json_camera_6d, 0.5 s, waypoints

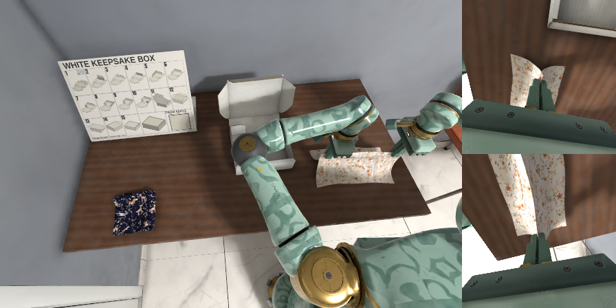R 544 -5 763, 3 50 86, -2 -86 50, 2. L 325 1 767, 2 50 87, -2 -87 50, 2. Base. Camera 764, -2 -50 -87
{"right": {"position": [0.544, -0.005, 0.763], "rotation": [-0.999, 0.033, 0.015, -0.021, -0.864, 0.503], "gripper": 0.002}, "left": {"position": [0.325, 0.001, 0.767], "rotation": [-1.000, 0.024, 0.011, -0.016, -0.869, 0.495], "gripper": 0.002}, "base": [0.000, 0.000, 0.000]}

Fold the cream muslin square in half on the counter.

{"right": {"position": [0.543, -0.049, 0.753], "rotation": [-0.999, 0.032, 0.016, -0.020, -0.864, 0.504], "gripper": 0.000}, "left": {"position": [0.324, -0.043, 0.756], "rotation": [-1.000, 0.024, 0.011, -0.015, -0.869, 0.495], "gripper": 0.004}, "base": [0.000, 0.000, 0.000]}
